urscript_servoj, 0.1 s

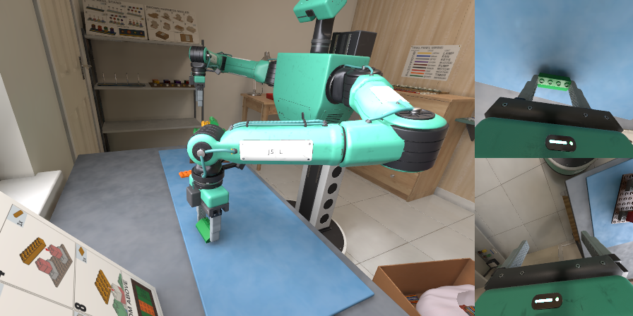R joints 100 67 -90 123 -82 96 -113, 464 -319 192, 0 -2 -100, 18 98 -1, 110. L joints 79 53 -87 87 83 -84 40, 640 374 28, 0 1 -100, -12 99 1, 62. Torso joints 513. Base. Camera 776 788 401, -40 -82 -40, -91 42 6
servoj([1.7432, 1.1760, -1.5657, 2.1537, -1.4360, 1.6818, -1.9731]) # right
rq_move(0) # right
servoj([1.3721, 0.9321, -1.5213, 1.5127, 1.4548, -1.4574, 0.7053]) # left
rq_move(110) # left
set_torso([0.513])
set_base([0.000, 0.000, 0.0000])

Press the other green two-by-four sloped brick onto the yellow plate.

servoj([1.3747, 0.9335, -1.5197, 1.5125, 1.4565, -1.4606, 0.7035]) # left
rq_move(138) # left
set_base([0.000, 0.000, -0.0001])
